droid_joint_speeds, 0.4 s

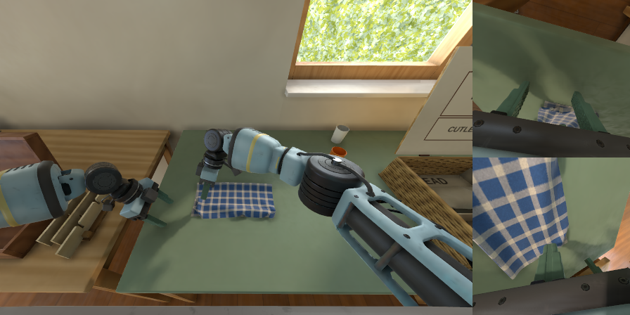R joints 101 -7 -88 48 106 -83 -34, 490 113 45, -40 29 -87, -91 0 41, 0. L joints 108 64 -105 112 101 -51 -50, 435 236 31, 0 -47 -88, 100 1 -1, 70. Torso joints 418. Base. Head 0 45. Camera 190 0 528, 71 0 -70, 0 -100 0

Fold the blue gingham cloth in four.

[-0.01, -0.03, 0.03, -0.09, 0.03, -0.05, -0.05, 1.00, 0.00, 0.00, 0.00, 0.00, 0.00, 0.00, 0.00, 0.36, 0.000, 0.000, 0.000, 0.000, 0.00, 0.00]
